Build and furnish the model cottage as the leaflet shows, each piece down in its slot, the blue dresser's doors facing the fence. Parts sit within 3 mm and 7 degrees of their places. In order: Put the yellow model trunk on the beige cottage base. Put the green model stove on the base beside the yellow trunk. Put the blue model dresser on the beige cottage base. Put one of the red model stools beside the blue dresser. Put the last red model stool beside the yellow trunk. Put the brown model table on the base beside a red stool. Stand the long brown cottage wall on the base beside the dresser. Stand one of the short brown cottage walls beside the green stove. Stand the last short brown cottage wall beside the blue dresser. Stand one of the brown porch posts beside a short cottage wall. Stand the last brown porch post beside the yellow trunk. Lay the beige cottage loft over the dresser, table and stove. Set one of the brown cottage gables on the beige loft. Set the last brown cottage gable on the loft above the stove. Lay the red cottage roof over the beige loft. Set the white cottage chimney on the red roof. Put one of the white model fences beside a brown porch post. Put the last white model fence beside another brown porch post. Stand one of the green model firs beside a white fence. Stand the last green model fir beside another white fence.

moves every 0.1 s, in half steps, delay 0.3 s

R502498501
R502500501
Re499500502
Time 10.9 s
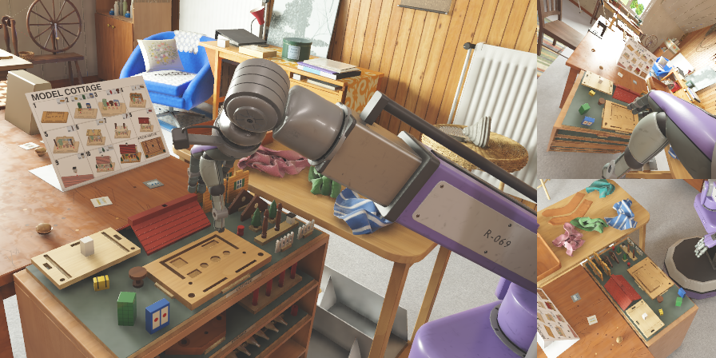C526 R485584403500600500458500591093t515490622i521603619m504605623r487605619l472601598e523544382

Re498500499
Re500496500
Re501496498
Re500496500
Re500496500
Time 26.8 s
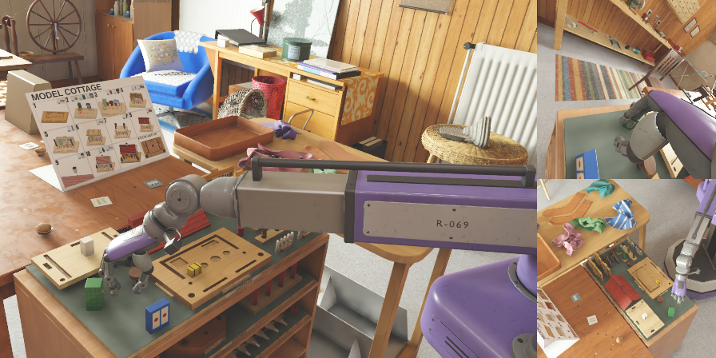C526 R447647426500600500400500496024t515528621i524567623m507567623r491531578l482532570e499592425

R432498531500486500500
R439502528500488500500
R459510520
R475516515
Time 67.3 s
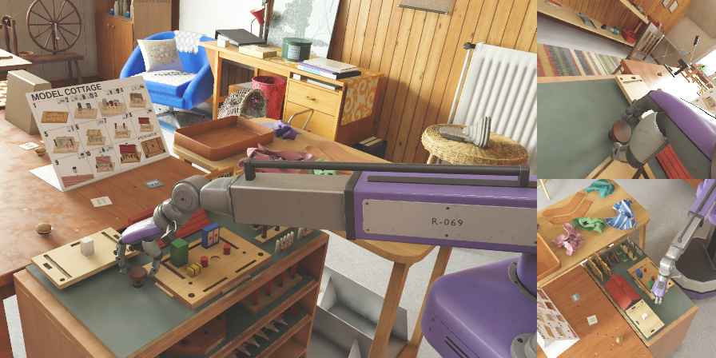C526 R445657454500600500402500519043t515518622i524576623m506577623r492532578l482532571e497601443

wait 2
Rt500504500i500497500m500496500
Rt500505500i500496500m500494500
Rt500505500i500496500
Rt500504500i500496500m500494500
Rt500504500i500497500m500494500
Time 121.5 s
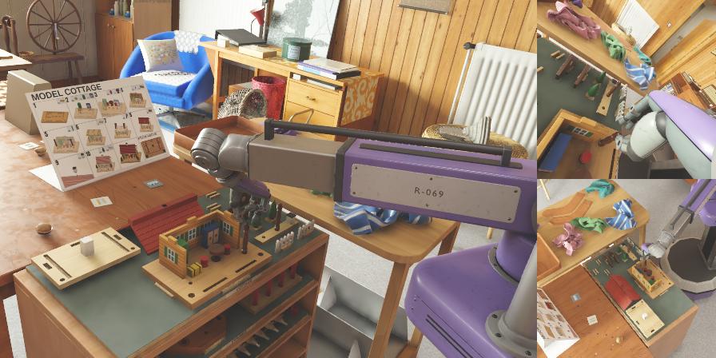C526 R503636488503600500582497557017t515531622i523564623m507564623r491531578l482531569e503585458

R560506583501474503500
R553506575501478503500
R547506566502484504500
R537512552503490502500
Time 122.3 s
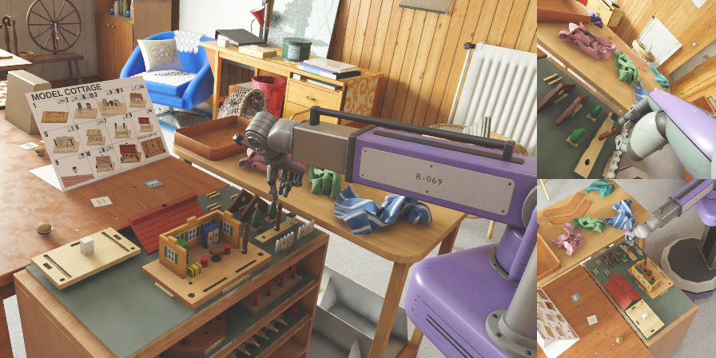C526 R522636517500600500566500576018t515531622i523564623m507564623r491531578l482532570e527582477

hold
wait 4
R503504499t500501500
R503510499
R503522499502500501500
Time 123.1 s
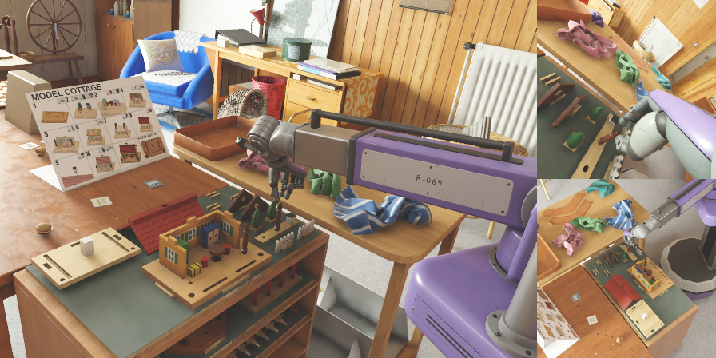C526 R523638518500600500565500576018t515531622i523564623m507564623r491531578l482532570e528584479

R503532499
R501538498
R501540498
R503540499
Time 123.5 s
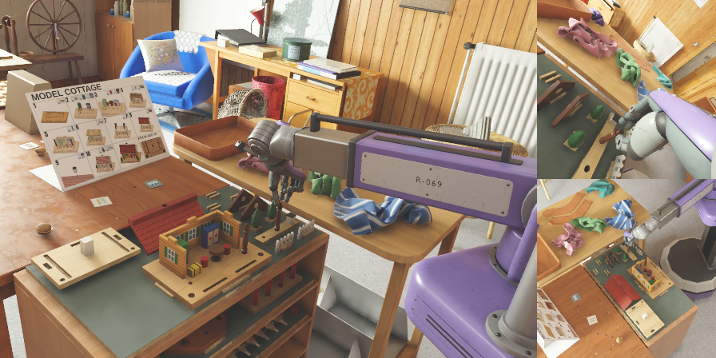C526 R524641518500600500565500576017t515532622i523564623m507564623r491531578l482532570e528586479

R502538501
R503534499
R501528498
R503514499500500500500
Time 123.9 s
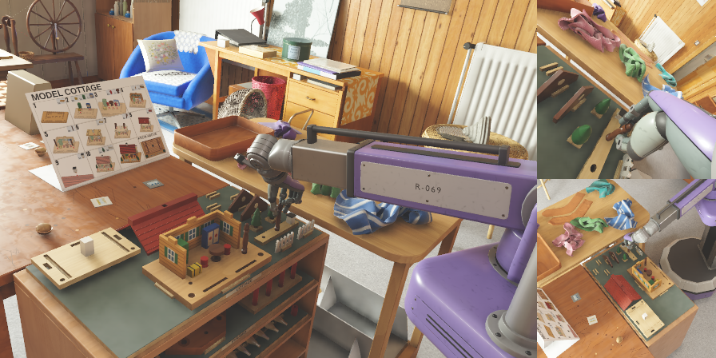C526 R523649518500600500565500576017t515532622i523564623m507564623r491531578l482532570e528593479

hold
R503498499
hold
hold
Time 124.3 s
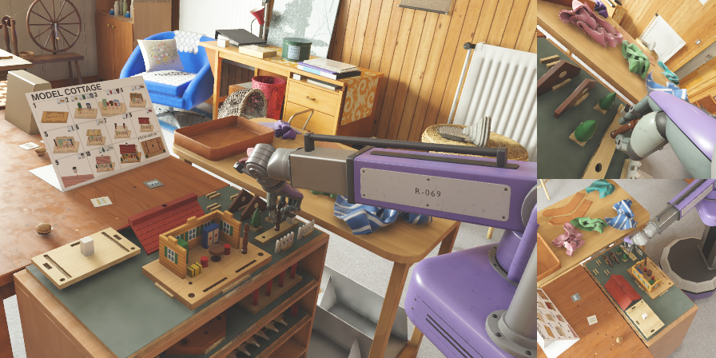C526 R523654518500600500565500576017t515532622i523564623m507564623r491531578l482532570e528598479

Rt500503500i500495499m500496500
Rt500505500i500494499m500495500
Rm500495500
Rt500504500m500495500
Rt500499500i500501500m500495500
Rt501503499i500499500m499499499
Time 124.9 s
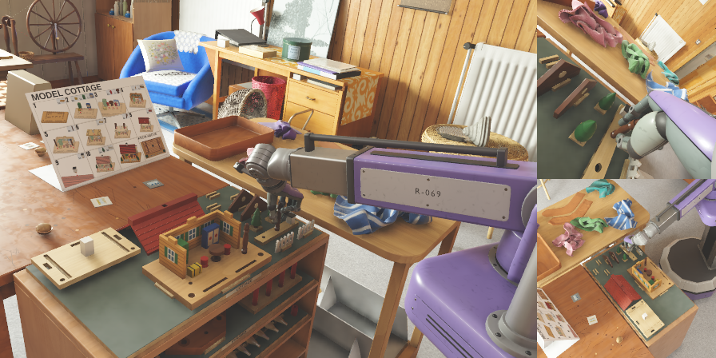C526 R524654518500600500565500576010t515535622i523559622m507560623r491531578l482532570e528598479

Rt501509497i499496499m499498498r500499497l501500498
Rt501512496i499495499m499498498r500499496l502499496
R502488501i499494499m500497499r500499496
R500470500t501509497r500499496l502500496
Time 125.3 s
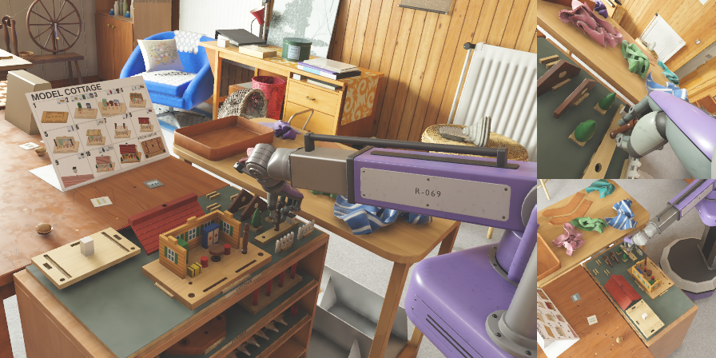C526 R524654518500600500565500576008t515535622i524559622m506557623r491531578l482532570e528598479

R499448487r500499496l502500496
R498434467m500497499r500499496
R493438437r500499496l501499496
R484458407t502511495i499494498r500499496l500499496
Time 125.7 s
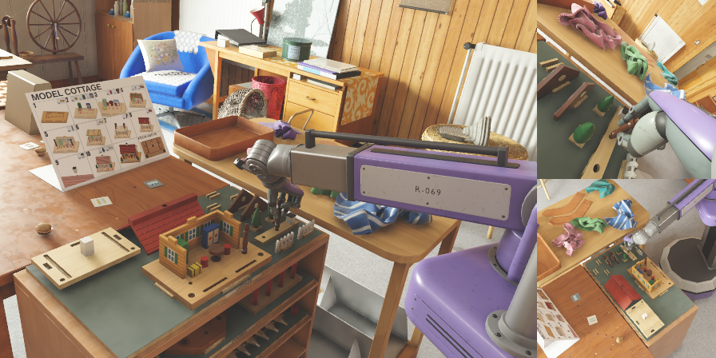C526 R523651518500600500565500576005t514537622i524559622m506557622r492530574l483531565e528596479

R474482387t502512495i499493498m500496498r500499496
R464498383t502513495r500499496l500500497
R455506386i498492498r500499496
R444508388t502512496r500500496
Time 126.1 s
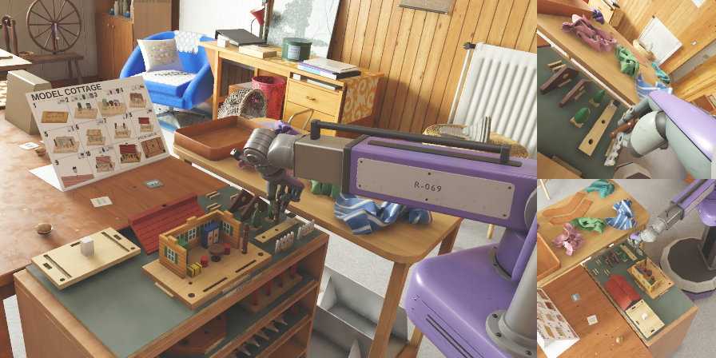C526 R521640504500600501565499576005t514538621i524559622m506556622r492529570l484530560e527587469

R435508394l500501499
R424510399
R415510408
R410510416r500501497
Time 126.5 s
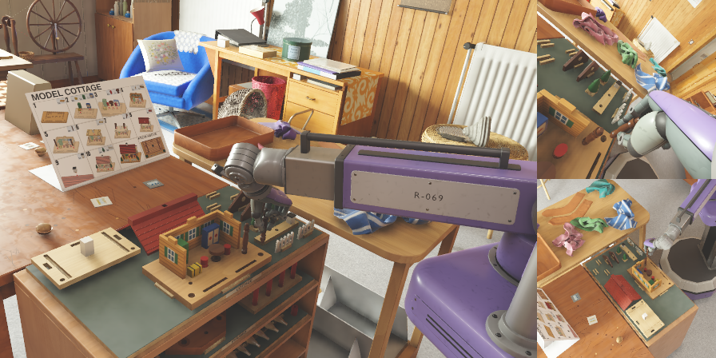C526 R511641482500600501565499576005t514537622i524558622m506556622r492528566l483530557e520587450

R407508426
R408508439497500501500
R416506452
R427506464
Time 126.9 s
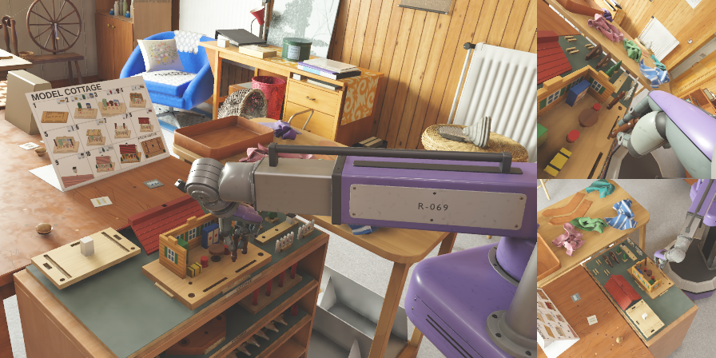C526 R494643464500600501565499576005t514537622i524558622m506556622r492529565l483531556e505589435

R445510474
R461520483
R480520491
hold
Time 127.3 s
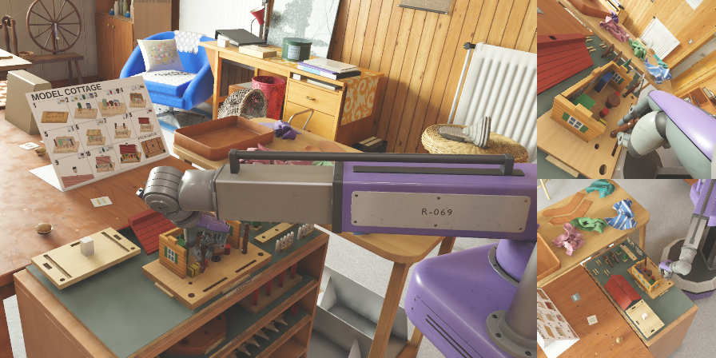C526 R478645455501600500565499576005t514537622i524558622m506556622r492529564l483531556e489591427

hold
R503498499
hold
hold
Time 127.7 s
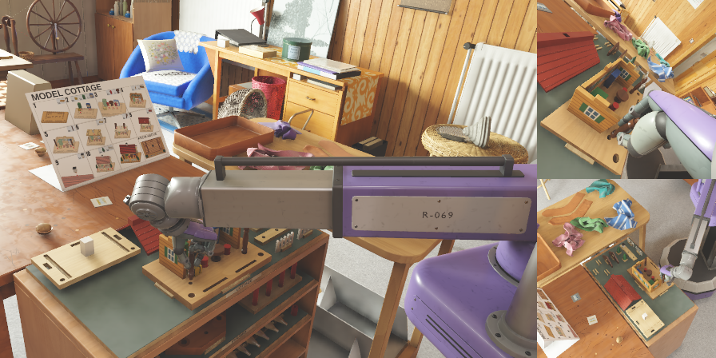C526 R474648453500600500565500576005t514537622i524558622m506556622r492529564l483531556e483593425

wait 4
R503504499502500501500
R503510499503500502500
R501512498
R500508500
R502506501
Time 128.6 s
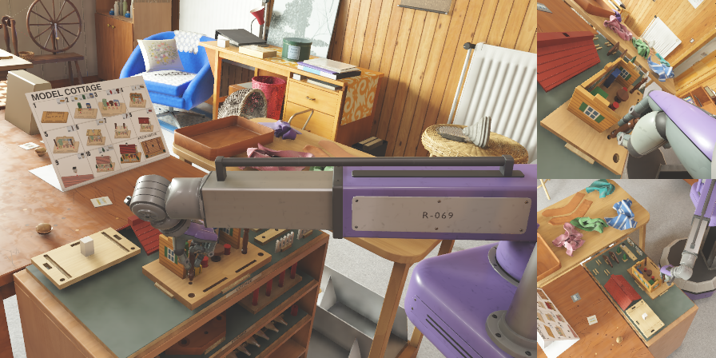C526 R474649453500600501565500576005t514537622i524558622m506556622r492529564l483531556e484594425

R502508501
R503510499
R503512499t503513495i498492498m500497499
hold
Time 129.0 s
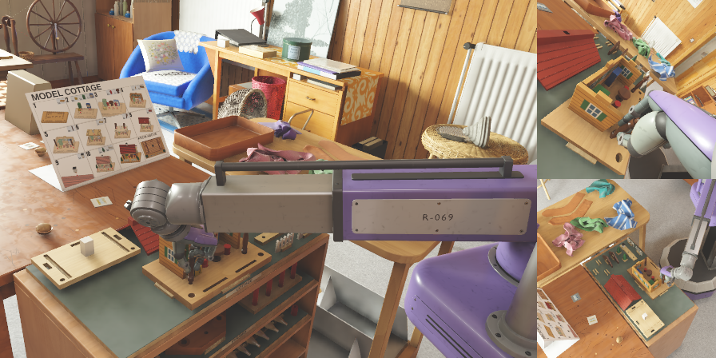C526 R474651453499600502565499576005t514537622i524558622m506556622r492529564l483531556e484596425

hold
hold
hold
hold
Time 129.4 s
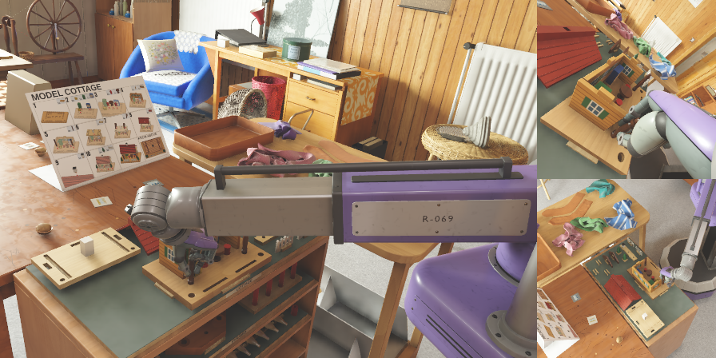C526 R474653453499600502565499576005t514537622i523558622m506556622r492529564l483531556e484598425

hold
hold
R502500501
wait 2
Rt501506498i500496499m500499500r500500499
Rt500501500i501500500m500501500r500499500
Rt500499500i500501500r499500500
Rm500501500r500500499
Rt500499500i499501500m500501500r500501500
Rt500499500i499501500m500502500
Rt501495500i500505501m500506500r500500501l500500501
Rt501491499i500510500m500511500r500500503l500499505
Ri500509500r500499506l500500509
Rt500495500i500505500r499501509l500501510
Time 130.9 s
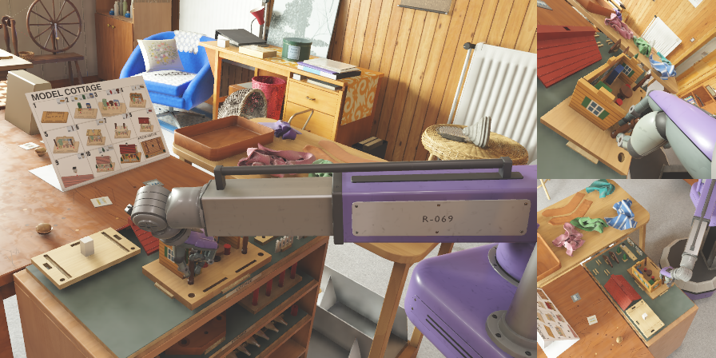C526 R474653453499600502565499576009t514535622i523560622m506558622r492529565l483531556e484598425

hold
Ri501500500r499502505l500501504
Rr500501503l500501502
Rr500501503l500501502
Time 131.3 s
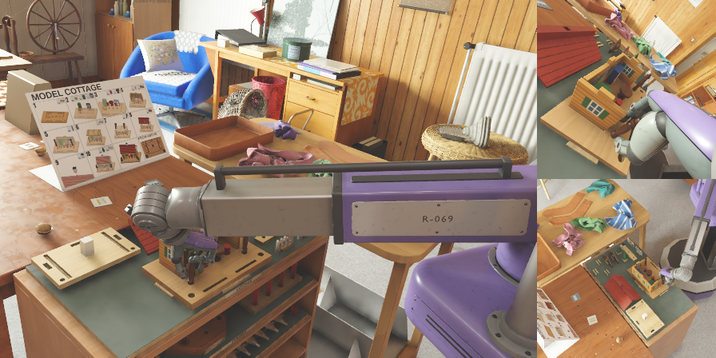C526 R474653453499600502565499576027t515527621i523569623m506569623r492529571l482531564e484598425

Rl500501502
Rl500500503
R500486500
R502466501l500500501
R502438501l500500501
R500414500
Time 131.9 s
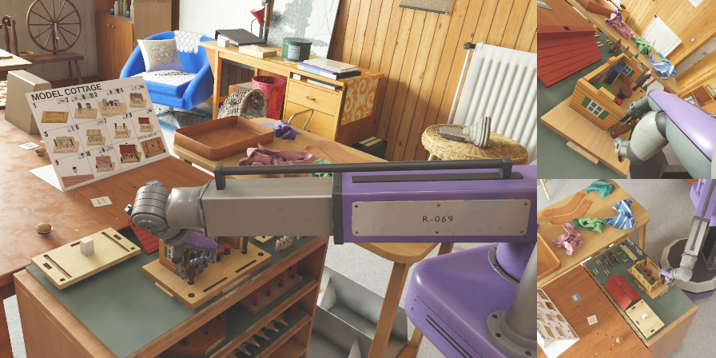C526 R474653453499600502565499576028t515526622i524569623m506569623r491531578l482533569e484598425

R487414498500496500500
R461436497500490500500
R441468498500480500500
R430492500500468500500
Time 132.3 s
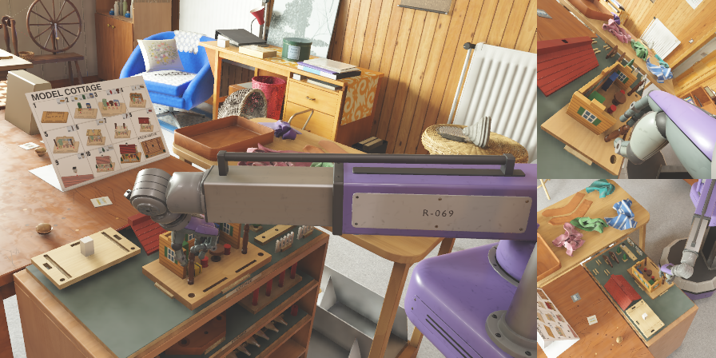C526 R474642453499600502565499576028t515526622i524569623m506569623r491531579l482532570e484589425

R427504503500454500500
R426510505499444502500
R427512508499438502500
R429512512499434502500
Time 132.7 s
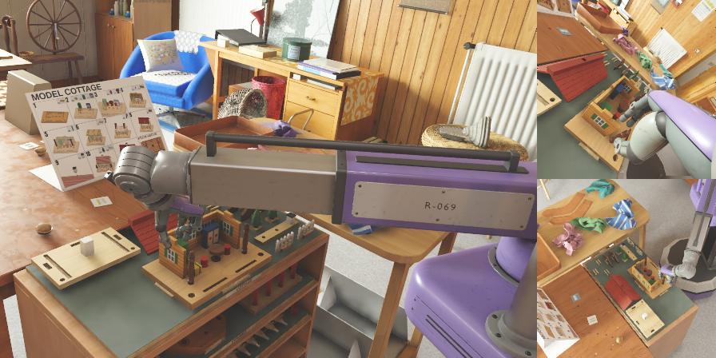C526 R464634453500600501555499584028t515526622i524569623m506569623r491531579l482532571e477582423

R431512516501432503500
R434510518501430503500
R435510521502430501500
R435510523502432501500
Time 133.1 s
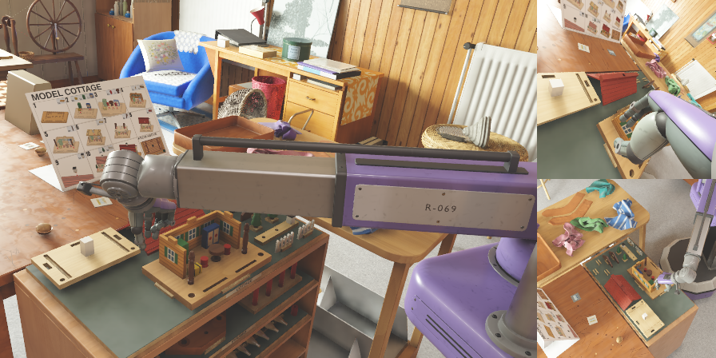C526 R449637454500600500517500598028t515526622i524569623m506569623r491531579l482532571e473584423

R435512528499432502500
R434512532499434502500
R436510533501440503500
R439510536501448503500
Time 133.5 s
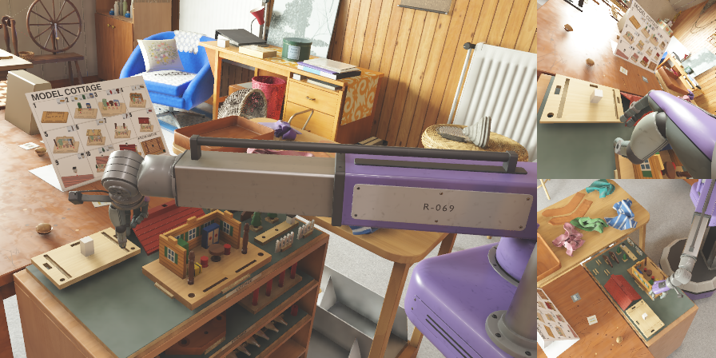C526 R435639458501600500471500596028t515526622i524569623m506569623r491531579l482532571e472586428

R445510535501458503500
R452510535501470503500
R462512530499482502500
R475520522499492502500
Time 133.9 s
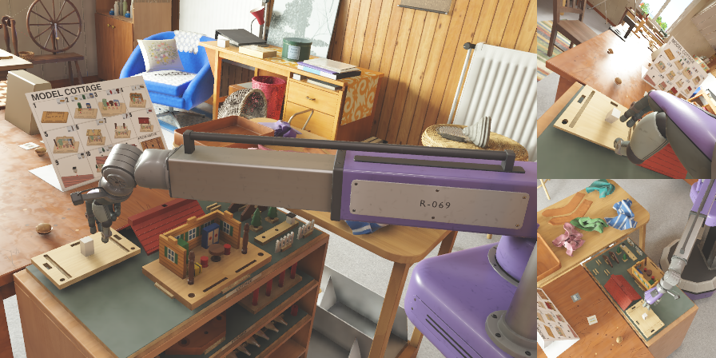C526 R422642464501600500435500576028t515526622i524569623m506569623r491531579l482532571e467588440

R488520511
R495512504
hold
hold
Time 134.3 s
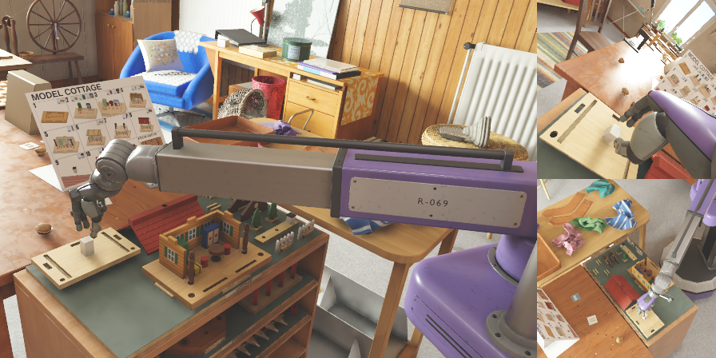C526 R413645470501600500424501565028t515526622i524569623m506569623r491531579l482532571e461591448

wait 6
R503496499
hold
hold
R501496498
hold
hold
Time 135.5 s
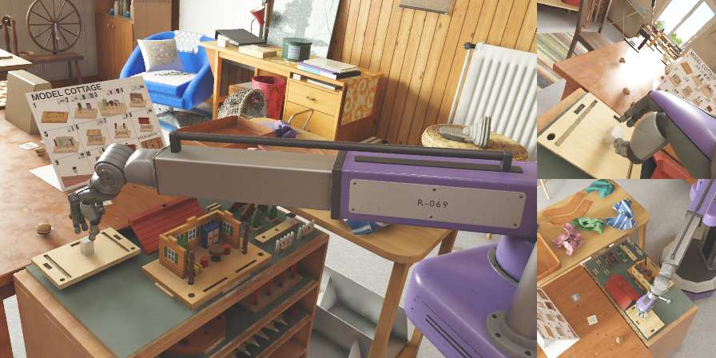C526 R413646471500600500424500565028t515526622i524569623m506569623r491531579l482532571e461593449

R503502499
R501510498
R501522498
R500532500
R502536501
R502530501
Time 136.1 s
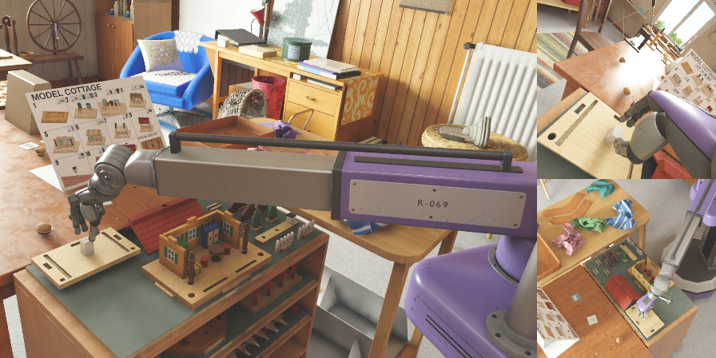C526 R413647471500600500424500565028t515526622i524569623m506569623r491531579l482532571e460593448

R503516499
hold
hold
hold
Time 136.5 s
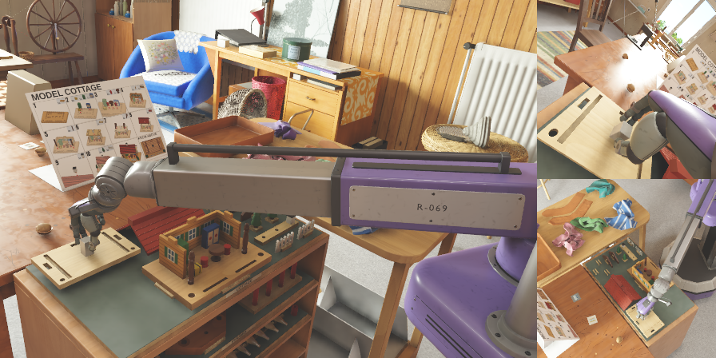C526 R412654471500600500424500565028t515526622i524569623m506569623r491531579l482532571e460599448

Rt500504500i500495500m500497500
Rt500505500i500494500m500496500
Rt500505500i500493499m500496500
Rt500505500i500493499m500496500
Rt501500500i500498500m500496501
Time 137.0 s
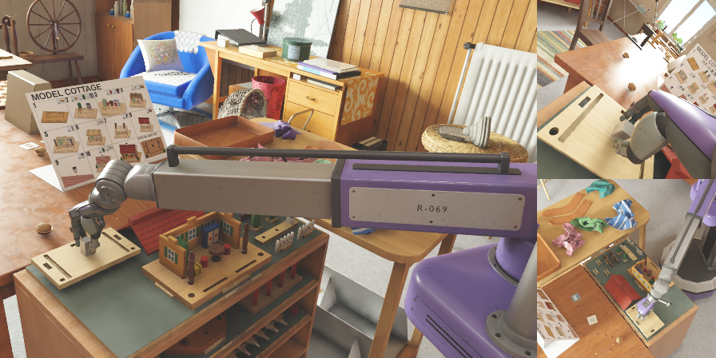C526 R412655470500600500424500565027t515527622i524569623m506569622r491531579l482532571e460600448

Ri499500500m500498500
Rt501508497i499497499m500498499r500500498l501500499
Rt501516494i498493498m499495497r500499496l501499497
Rt502520493i499490498m499492497l502499496
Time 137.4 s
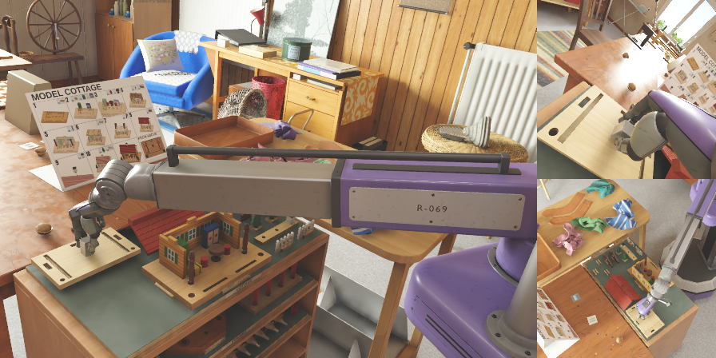C526 R412655471500600500424500565019t515530623i525564623m506564623r491531579l482532571e460600448

Rm499492497r500499496l502499496
R503486499r500499496l502500496
R501466498r500499496l501499496
R503438499r500499496l501499496
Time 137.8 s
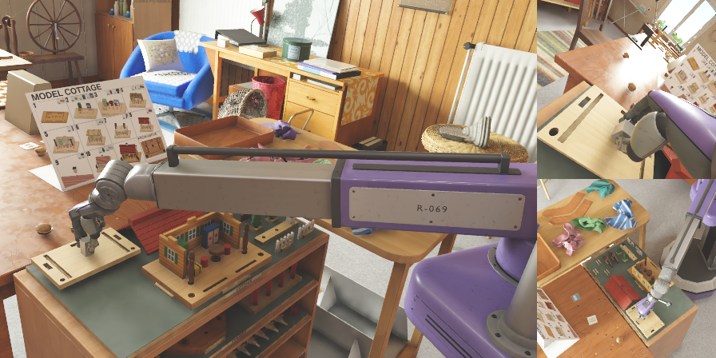C526 R412655470500600500424500565017t515531622i524564623m506564623r492531576l482531568e460600448

R503410499r500499496l501499496
R518396503r500499496l501500497
R545394505r500499496l500500498
R579412508t502518494r500499496l500500498
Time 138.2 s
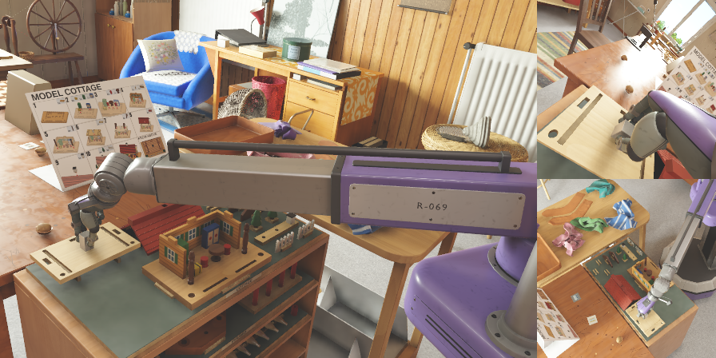C526 R412649470500600500424500565017t515531622i524563623m506564623r492529572l483530563e460595448

R607440513
R625470516r500500496l500501499
R628486515
R631494515
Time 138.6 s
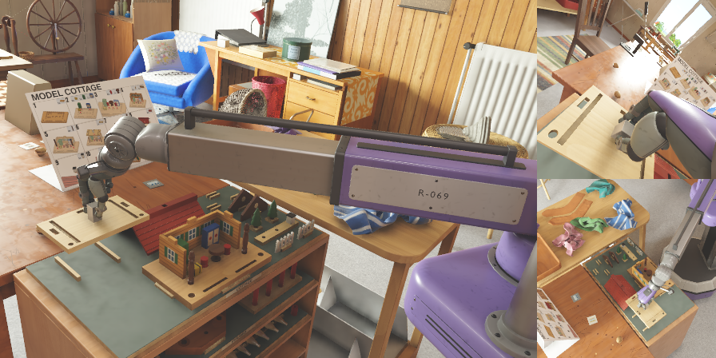C526 R420630471500600500424500565017t515531622i524563623m506564623r492528568l483530559e468578449

R631498515
R628498515i498492498m500492496r500501497l501500500
R619498514
R606498512
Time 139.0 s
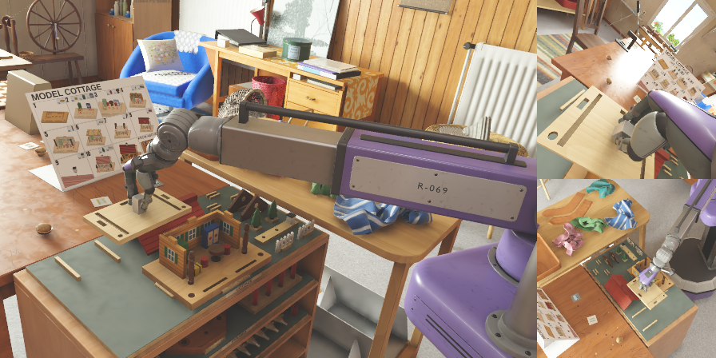C526 R444626474500600500424499565017t514531622i524563623m506564623r492528565l483531557e492575450

R590500511
R569504509
R547514506
R527516504
